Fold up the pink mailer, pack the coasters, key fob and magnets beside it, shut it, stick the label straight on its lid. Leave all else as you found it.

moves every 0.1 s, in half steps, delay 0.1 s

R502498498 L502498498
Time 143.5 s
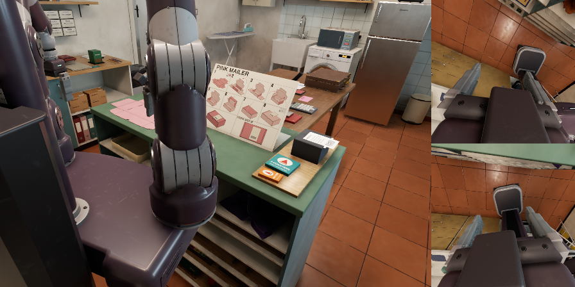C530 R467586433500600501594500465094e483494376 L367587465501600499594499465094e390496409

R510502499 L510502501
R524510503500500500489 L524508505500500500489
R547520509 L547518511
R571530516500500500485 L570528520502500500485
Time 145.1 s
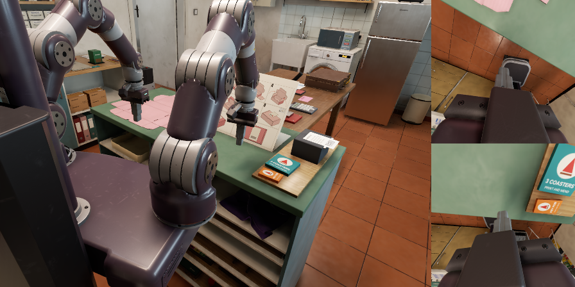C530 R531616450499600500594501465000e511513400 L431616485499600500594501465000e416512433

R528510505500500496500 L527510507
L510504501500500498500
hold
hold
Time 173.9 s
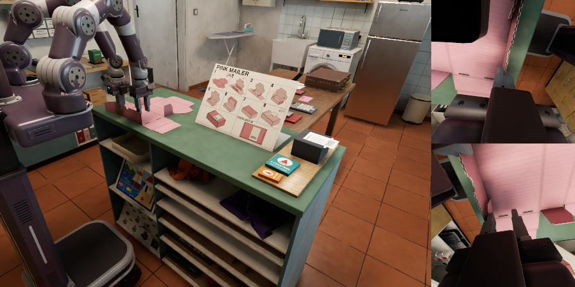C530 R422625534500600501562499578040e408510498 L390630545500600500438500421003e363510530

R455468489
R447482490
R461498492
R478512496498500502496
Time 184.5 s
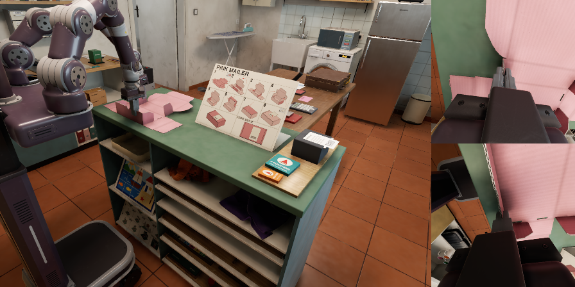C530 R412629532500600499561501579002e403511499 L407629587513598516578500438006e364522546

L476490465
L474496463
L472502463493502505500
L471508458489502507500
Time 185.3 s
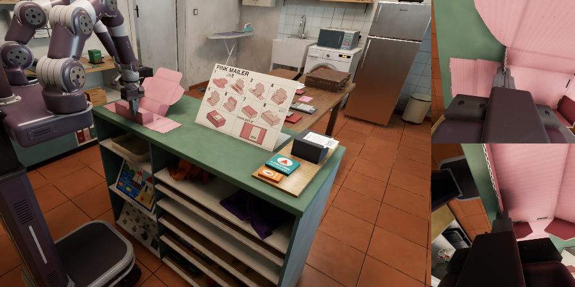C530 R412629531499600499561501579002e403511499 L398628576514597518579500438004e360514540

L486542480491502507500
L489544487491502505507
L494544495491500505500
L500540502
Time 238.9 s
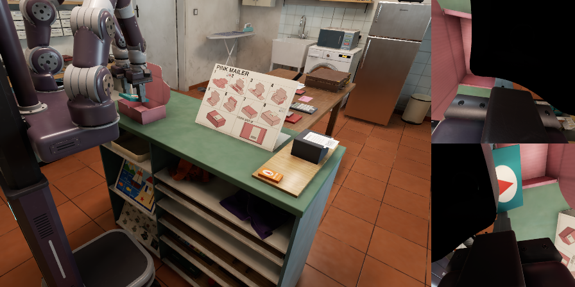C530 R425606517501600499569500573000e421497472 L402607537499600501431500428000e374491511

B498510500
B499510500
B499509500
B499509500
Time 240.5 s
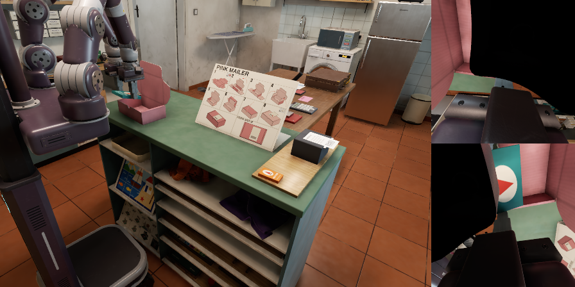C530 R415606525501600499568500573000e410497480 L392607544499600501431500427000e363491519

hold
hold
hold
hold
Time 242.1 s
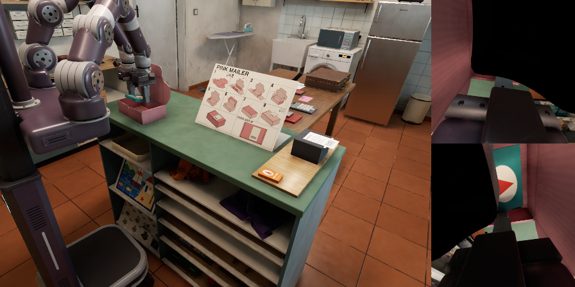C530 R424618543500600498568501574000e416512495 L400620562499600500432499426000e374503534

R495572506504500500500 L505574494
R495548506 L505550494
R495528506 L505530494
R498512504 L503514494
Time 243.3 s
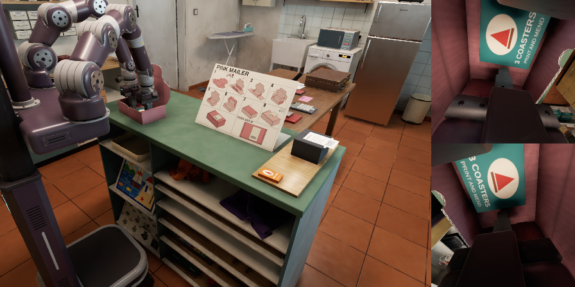C530 R425636542500600500568500574000e418523501 L399638563500600500432500426000e379516542

hold
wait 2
R502498496 L503498494
hold
hold
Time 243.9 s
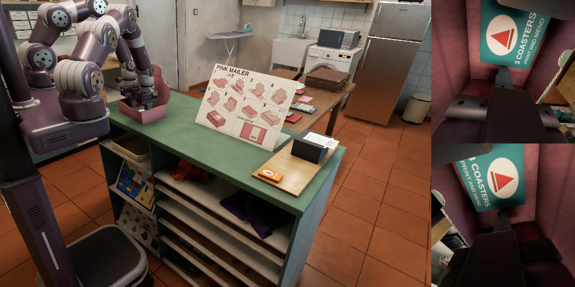C530 R426636542500600500568500574000e418523501 L399638563500600500432500426000e379516542

hold
R500486498 L500486498
R500468498 L500472498
R498446498 L498454496
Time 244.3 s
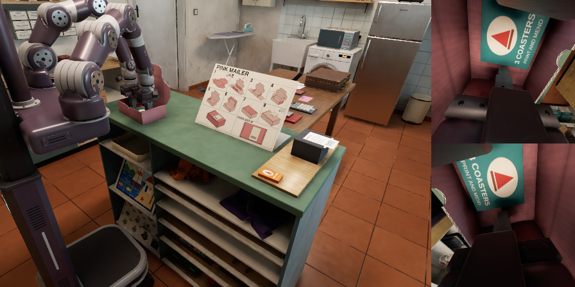C530 R426634542500600500568500574000e418523501 L399636563500600500432500426000e379516542

R498430496 L498440496
R498422498502502502500 L498430498
R494426501505504507514 L494428497
R487446511513510512500 L482438496498496502500
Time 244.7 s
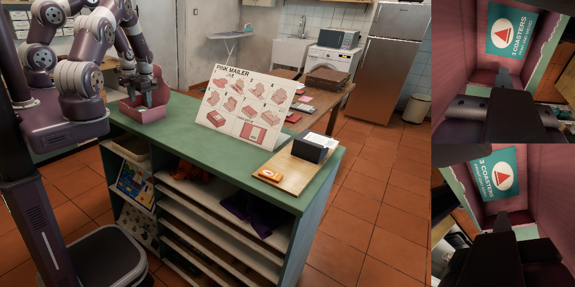C530 R425620542499600502569500573000e417513495 L399623563500600501432501426000e375507537

R478470516522518519529 L464452496496492502500
R474488517527524525500 L440470495496486502500
R476498515529526525500 L428484494494482501500
R487500509520518516500 L450492494496486502500
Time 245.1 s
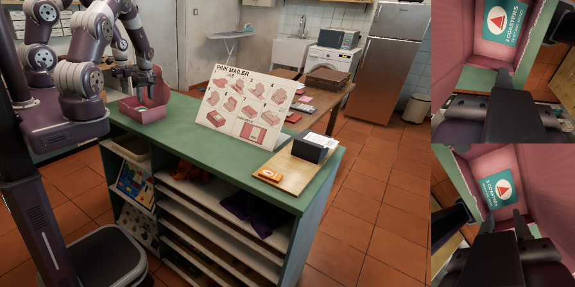C530 R421614546486597519578499563043e418507490 L390614563500600498438499421000e367499533

L480496498
hold
hold
hold
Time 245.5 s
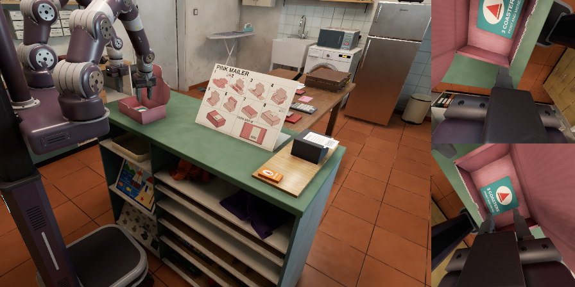C530 R420614546483595526581499558043e420506488 L385614563500600497442497419000e364498533

hold
hold
hold
hold
R502500496502504500521 L494498497
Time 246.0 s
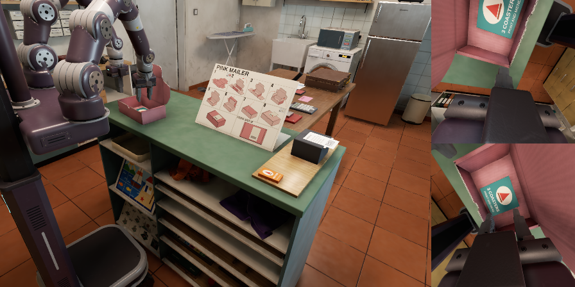C530 R420614546483595526581499558043e420506488 L385614562499600497442497419000e364498533

R514500481506520505500 L462496496498492502500
R528498463511536507500 L426496494496482504500
R549498439509548505500 L410494492494478503500
R568498419504556502500 L406494491494476501500
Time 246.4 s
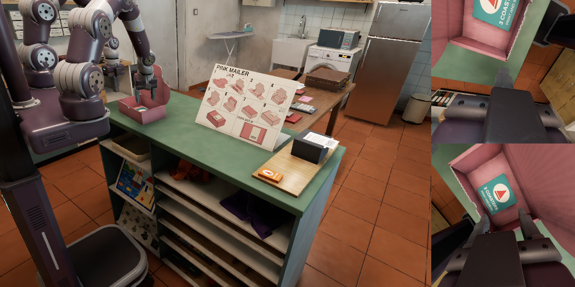C530 R423615543484593532589500546064e421505485 L378614562499600495447495415000e360497534

R578500412500558500500 L408494492494476503500
R584500413498556500500 L410494492493478505500
R592500418498554500500 L408494494493478505500
R600502421498552500500 L406494493494478503500
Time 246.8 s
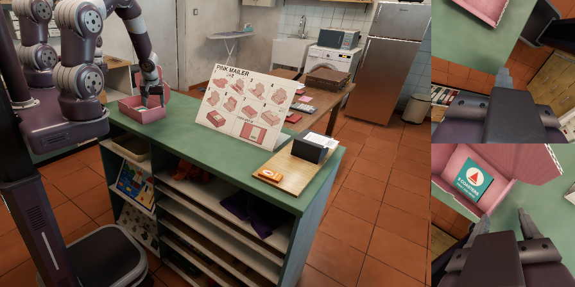C530 R436614528495592538599500512064e426501472 L361613561499600490460491409000e349495534

R601502425498550500500 L408494492494478503500
R603500425498550498500 L408494492493476505500
R603498425498550498500 L408494494493476505500
R601500423498550500500 L408494494493478505500
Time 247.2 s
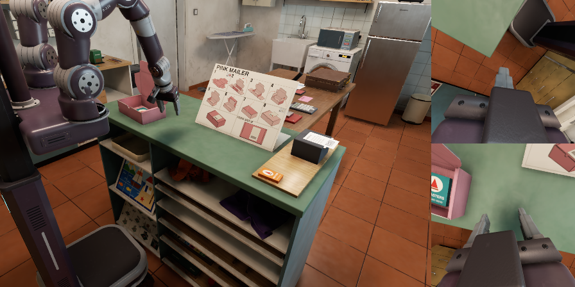C530 R461615510511593536595501470064e432501463 L339612560500599485479485403000e338494535

R600500419498550500500 L408494494493478505500
R598500417498550498500 L408494494493478505500
R596498414498550498500 L408494492493478505500
R595498412498550498500e538506470 L410494492493478505500
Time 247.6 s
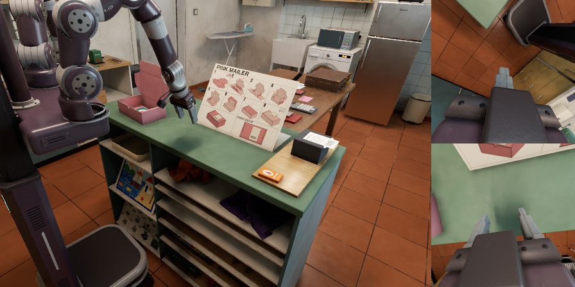C530 R482615493522593530578501438064e441501456 L320611560502598480495480402000e327495536

R593500410498550498500e534510468 L424494495496482504500
R593498410498550498500e538510468 L440494495496486504500
R586498415498548498500e541508474 L464496496498492504500
R579500422498544498500 L484498498
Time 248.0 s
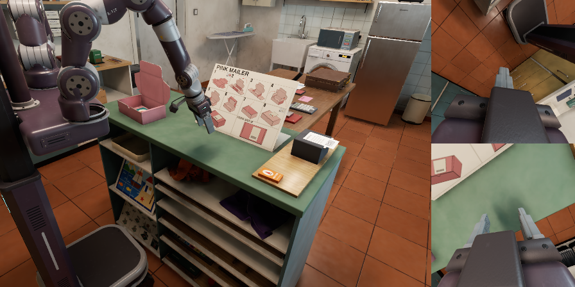C530 R501615474531593519551501414064e449503449 L304610559504597477509476403000e318497536

R574500432500540498500 L494498499500498502500
R567504441500536500500
R564504447498536500500
R569502443496538498500
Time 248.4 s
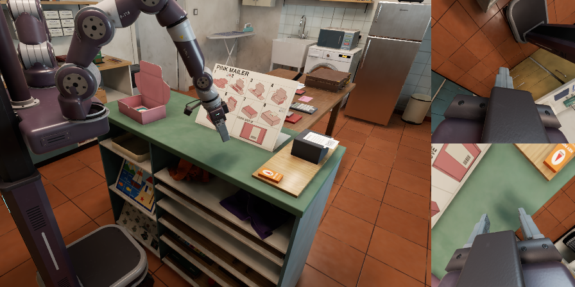C530 R517615460536593510524502403064e459503445 L302610559503597476511476404000e317497536

R584496431498546498500
R595496424498554498500 L498500498
R598498421498558500500
R596498420498558500500
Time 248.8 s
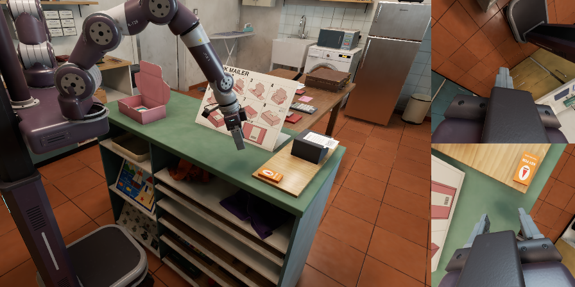C530 R534615447537593498491501400064e467510441 L301610559503597476511476404000e317497537

R587498425496554498500
R571498438496548498500
R550496453498536498500
R529496471498522498500
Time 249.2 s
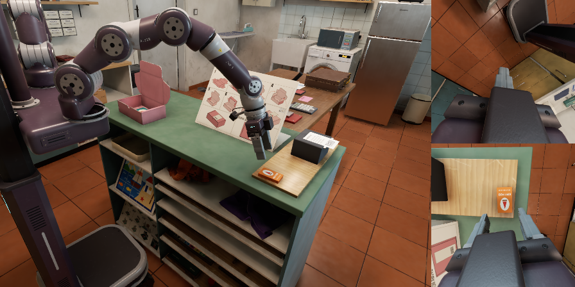C530 R550615434532593485457500410064e476522437 L302610559503597476511476404000e317497537

R514496485
hold
R498498498498500498500
hold
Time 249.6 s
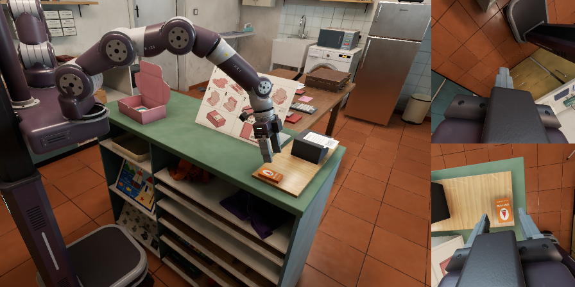C530 R556615429530593480445500417064e479526437 L302610559503597476511476404000e317497537

hold
hold
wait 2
L496500500
hold
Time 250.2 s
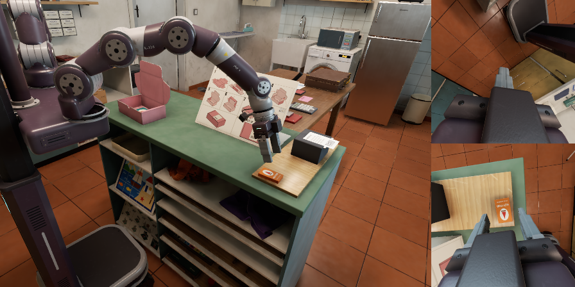C530 R556615429531593479445500417064e478526437 L302610559503597476511476404000e317497537

hold
hold
R504512496 Le505506494
R507528495500502500500
R507550495
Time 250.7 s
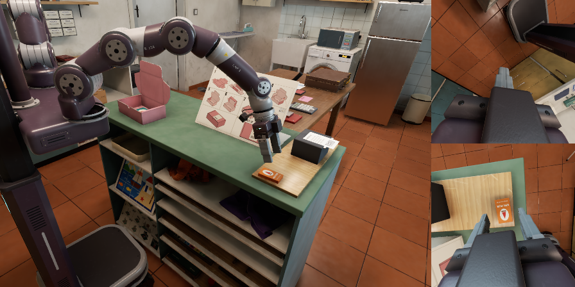C530 R556616428531593479445500417064e479528437 L301610559503597476511476404000e317497536

R506562497
R502564498
R500552500
R498534500
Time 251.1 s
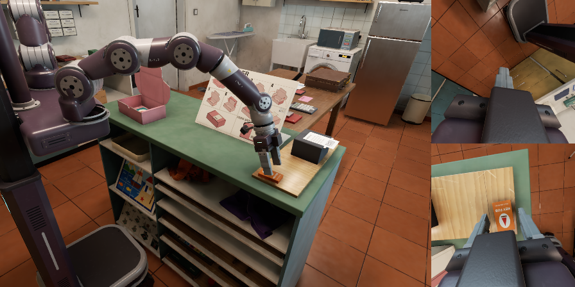C530 R558628428530593479444499417064e482537437 L301610559503597476511476404000e318498536

R498516500
hold
R498500498
hold
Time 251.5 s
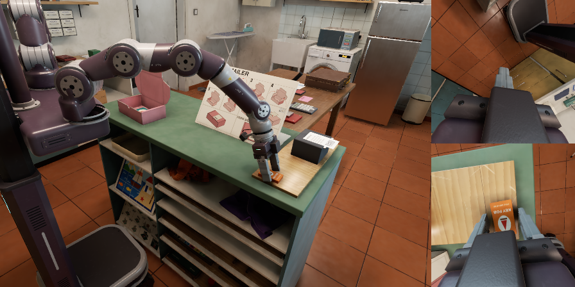C530 R558633428531593479444500417064e483541437 L301610559503597476511476404000e318498536

R498498498500500500471
hold
hold
hold
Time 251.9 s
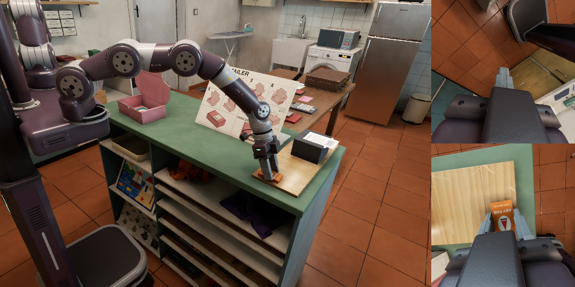C530 R558633428531593479444500417044e483541437 L301610559503597476511476404000e317498536

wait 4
R498498500
hold
hold
R498486500
R498470500
R496446502
R492428503500498500500
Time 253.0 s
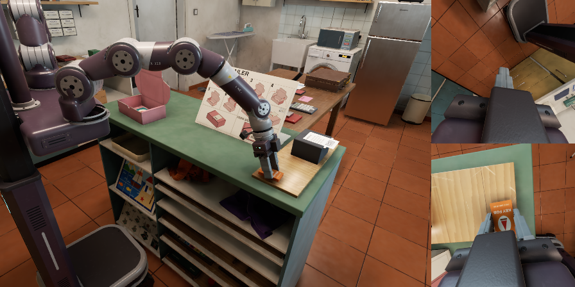C530 R558631428531593479444500417044e482539437 L301610559503597476511476404000e318498536

R478426518500494500500
R460438536502488500500
R437462557500482502500
R419482573500476502500
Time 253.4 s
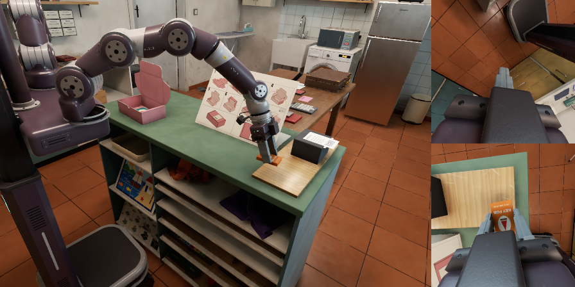C530 R553617432533593481448501414044e477525438 L301610559503597476511476404000e318498536

R410492584500474502500
R406498586502474502500
R404500584502472502500
R404500584502472502500
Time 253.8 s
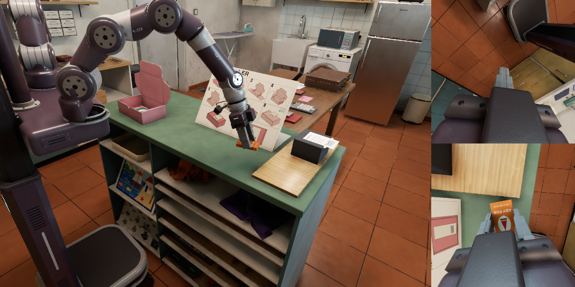C530 R535615449536592486465500406044e466514446 L301610559503597476511476404000e318498536

R404500586502472502500
R404500586502474502500
R404500586500474502500
R404500582500472502500
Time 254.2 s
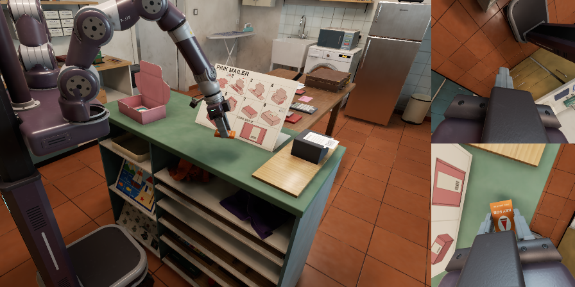C530 R518614465538592493482500402044e454507453 L301610559503597476511476404000e318498536

R402502581502472502500 L500498498
R402502581502474502500
R402500581502474502500
R402500581502472502500
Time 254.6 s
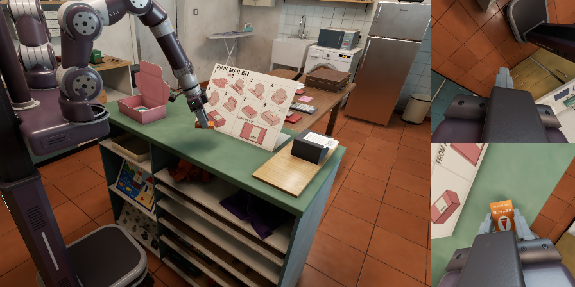C530 R495614486538592501503499400044e442505460 L301610559503597476511476404000e318498536

R402502581502472502500e454496533
R402502579502474502500e458496533
R400500579500474502500e456500533
R400500579500474502500e456502533
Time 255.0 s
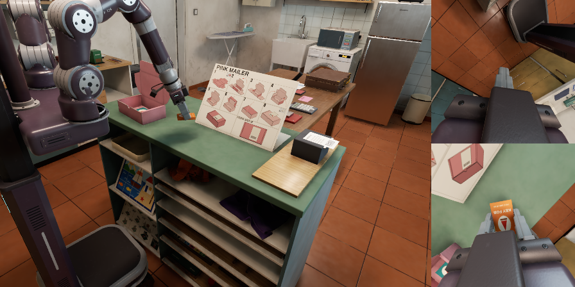C530 R475614503537592508523500403044e430504466 L301610559503597476511476404000e317497536

R400500579502474502500e456504535
R400500579502474502500e456504537 Le500500498
R401502577502472502500
R401500575502472502500
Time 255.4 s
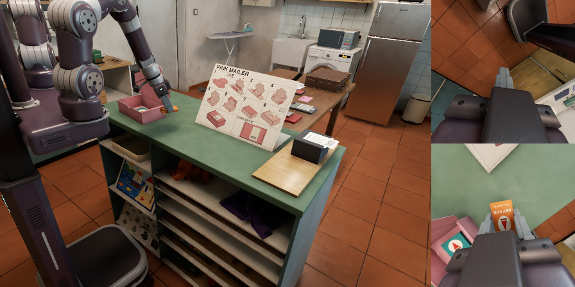C530 R453614521535592515540499408044e420505474 L301610559503597476511476404000e318497536

R399500577502474502500
R399500577502474502500
R399500575502474502500
R397500573500474502500
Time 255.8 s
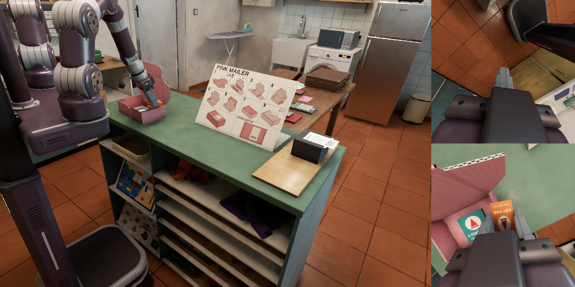C530 R432614537532593521557499418044e410508481 L301610559503597476511476404000e318497536

R399500571500476502500
R408498566502478502500
R430498548502482502500
R454498531502486502500
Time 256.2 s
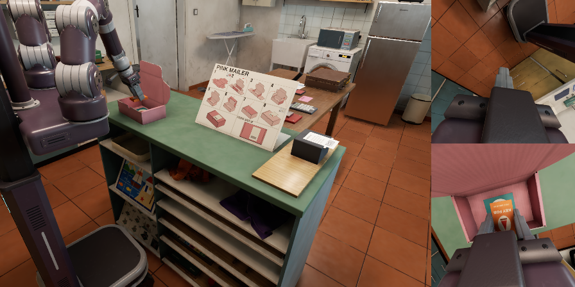C530 R411614553527593526570499429044e400513489 L301610559503597476511476404000e318497536

R478500516
R494500503502498500500
hold
hold
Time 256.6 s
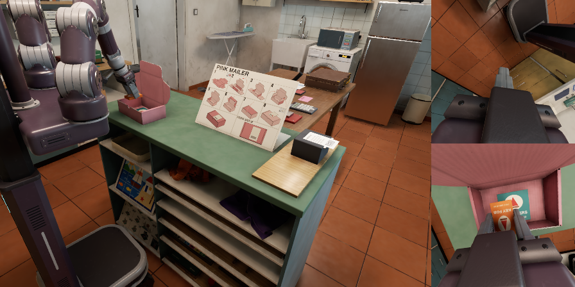C530 R405615557525593528574500433044e398515490 L301610559503597476511476404000e318497536

hold
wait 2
R502498496
hold
hold
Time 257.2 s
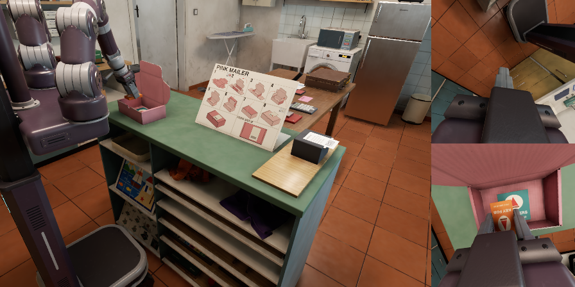C530 R405615557525593528574500433044e398515490 L301610559503597476511476404000e318497536

hold
R504512502
R505530507500502500500
R505548509500504500500
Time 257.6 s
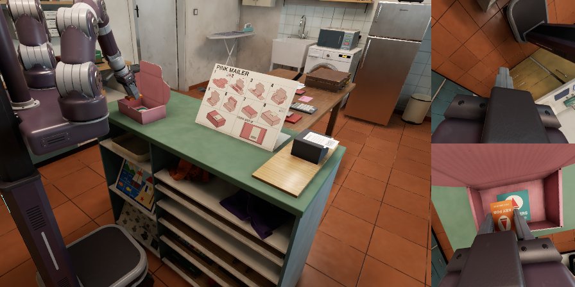C530 R405617558525593528574500433044e398515491 L301610559503597476511476404000e318497536

R505558507
R506556503
R502546500
R500530498
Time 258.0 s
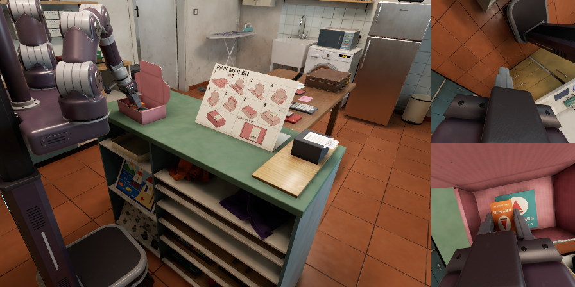C530 R406629559526593527573500432044e398524496 L301610559503597476511476404000e318497536

R500514498
hold
R500500498500500500510
R500500498500500500508
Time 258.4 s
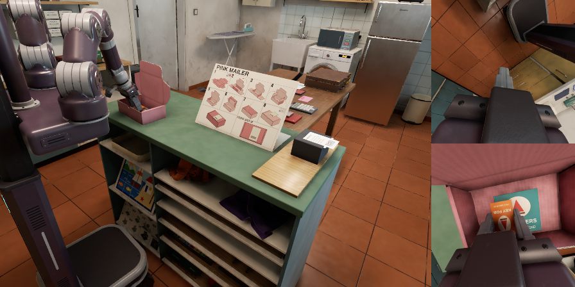C530 R406632559526593527573500432044e397527497 L301610559503597476511476404000e318497536

hold
hold
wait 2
R500486498
R500470498
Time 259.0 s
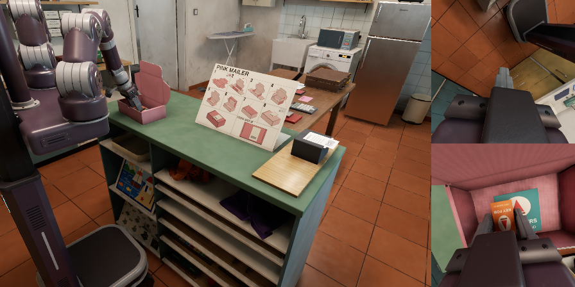C530 R406632560526593527573500432052e397528497 L301610559503597476511476404000e318497536

R500448496
R503432494
R514432487498502502500
R529438475496502504505
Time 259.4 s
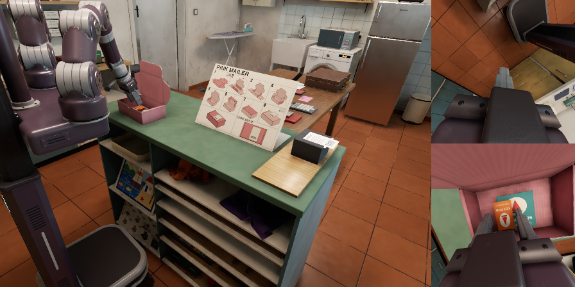C530 R406622559525593528573500432052e398521494 L301610559503597476511476404000e318497536

R551456456493504505500
R570474437491506507505
R583486427491506509500
R587488421491506511506
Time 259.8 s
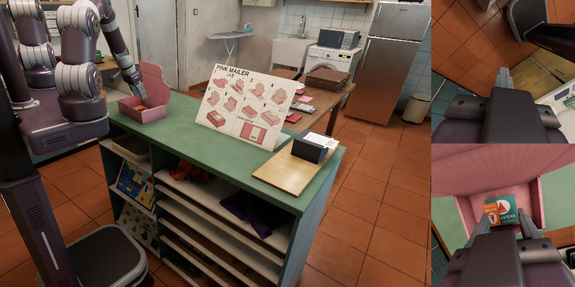C530 R416613551523595523571500430062e405510487 L301610559503597476511476404000e318497536

R590490420491506511500
R590490420489506511506
R590492420489506509500
R590492420489506509505
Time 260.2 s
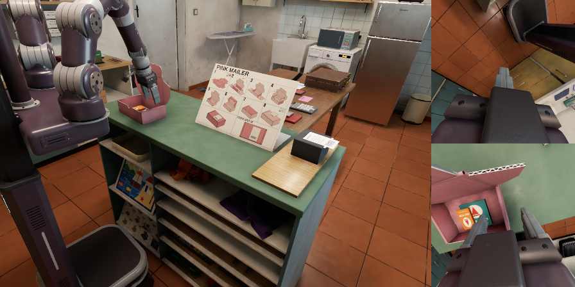C530 R435611534515597516569502427074e417503480 L301610559503597476511476404000e318497536

R590490420489506509500
R590490420489506511506
R588492419489506511500
R588492419489506509505
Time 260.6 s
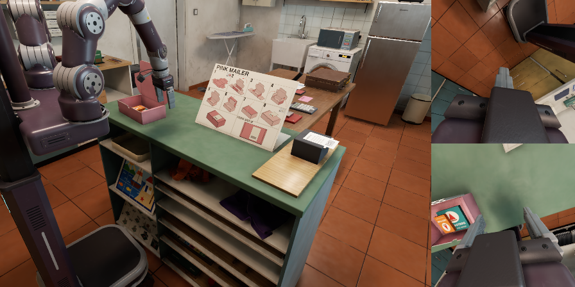C530 R454609518508599509565501424085e428500472 L301610559503597476511476404000e318497536

R585492425489506507500
R576492432491504507504
R558494446493504505500
R538496464494504503500
